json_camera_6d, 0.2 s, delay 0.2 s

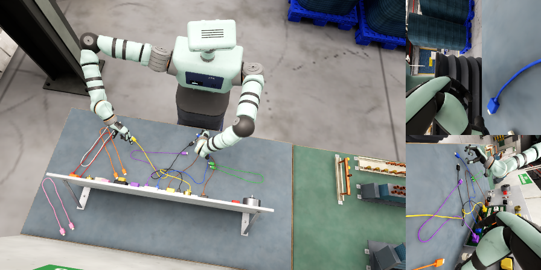R -417 26 1162, -21 74 63, 95 32 -6, 61, tips 13 -11 103, 13 89 104, 6 37 62. L -19 3 1329, -49 -2 87, -60 73 -32, 19, tips 13 -18 90, 14 -61 92, 6 -37 62. Base. Camera 1290, 6 -35 -93
{"right": {"position": [-0.417, 0.026, 1.162], "rotation": [0.247, -0.587, 0.771, 0.946, 0.318, -0.060], "gripper": 0.061, "thumb": [0.013, -0.011, 0.103], "index": [0.013, 0.089, 0.104], "middle": [0.006, 0.037, 0.062]}, "left": {"position": [-0.019, 0.003, 1.329], "rotation": [0.631, 0.680, 0.374, -0.601, 0.733, -0.319], "gripper": 0.019, "thumb": [0.013, -0.018, 0.090], "index": [0.014, -0.061, 0.092], "middle": [0.006, -0.037, 0.062]}, "base": [0.000, 0.000, 0.000]}

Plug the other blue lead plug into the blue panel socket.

{"right": {"position": [-0.418, 0.026, 1.161], "rotation": [0.247, -0.587, 0.771, 0.946, 0.318, -0.061], "gripper": 0.061, "thumb": [0.012, -0.010, 0.103], "index": [0.013, 0.089, 0.104], "middle": [0.006, 0.037, 0.062]}, "left": {"position": [-0.016, 0.001, 1.339], "rotation": [0.563, 0.777, 0.282, -0.726, 0.628, -0.281], "gripper": 0.019, "thumb": [0.014, -0.017, 0.090], "index": [0.014, -0.061, 0.092], "middle": [0.006, -0.037, 0.062]}, "base": [0.000, 0.000, 0.000]}
